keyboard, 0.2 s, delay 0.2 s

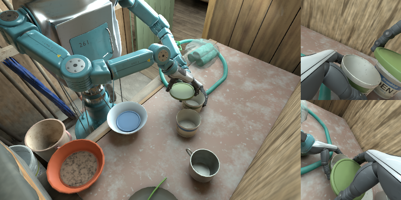R 132 615 592, -1 100 2, 99 1 -11, 96, tips 15 -11 123, 22 109 122, 3 106 125. L 197 708 609, -22 42 -88, -97 0 24, 91, tips 15 6 124, 21 -103 125, 4 -97 126. Camera 1546, 0 75 66, 100 0 0

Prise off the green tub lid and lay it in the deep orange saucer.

R> a24 r13 s17 k1 e3 j1 x7 L> d33 s9 q4 x15
